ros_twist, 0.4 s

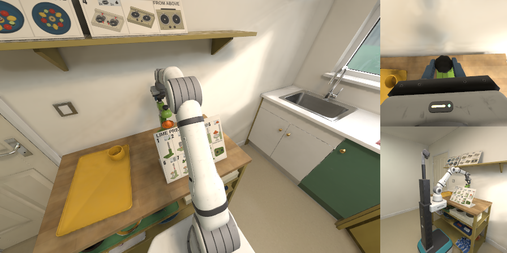R 816 -72 317, 58 2 -81, 5 -100 1, 41. Base. Camera -1 112 726, 69 -35 -63, -46 -89 0

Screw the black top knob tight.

twist: {linear: {x: -0.001, y: 0.001, z: 0.000}, angular: {x: 0.01, y: 0.02, z: -1.33}}
gripper: {position: 0.037}
cmd_vel: {linear: {x: 0.000, y: 0.000}, angular: {z: 0.000}}
